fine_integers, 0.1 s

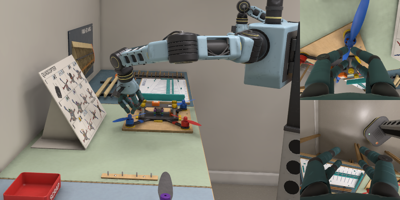R 326 -423 254, 0 0 -100, -70 71 0, 42, tips 19 -29 131, 19 29 131, -19 29 131, -19 -29 131. L 482 337 82, 1 -34 -94, 100 6 -1, 4, tips 18 9 131, 19 -11 131, -19 -11 131, -19 11 131. Base. Camera -367 1554 509, 51 -82 -26, -84 -54 2
32560,-42264,25443,-11907,29051,-32,4196,1858,-2917,13060,1857,2899,13136,-1857,2900,13136,-1857,-2896,13137,48209,33731,8208,19731,20902,-3489,363,1844,860,13116,1857,-1123,13079,-1857,-1127,13066,-1857,1120,13050,0,0,0

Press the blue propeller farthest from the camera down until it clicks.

32558,-42293,25432,-11908,29049,-24,4200,1858,-2990,13116,1857,2935,13141,-1857,2935,13141,-1857,-2932,13142,48214,33741,7535,19741,20898,-3493,0,1844,500,13117,1857,-723,13130,-1857,-727,13117,-1857,759,13101,4,2,-1
